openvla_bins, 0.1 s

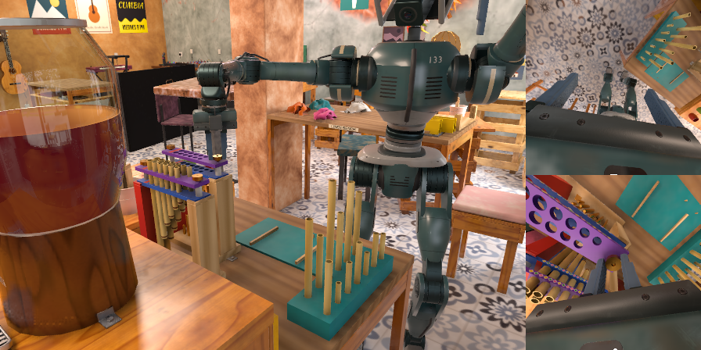R -123 -55 1058, 2 94 34, 99 -7 14, 25. L 494 -288 771, 2 94 34, -96 -8 28, 110. Base. Camera 615, -2 -94 -34

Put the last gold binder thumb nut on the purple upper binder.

128 128 128 128 128 128 81 128 128 128 128 128 128 255 128 128 128
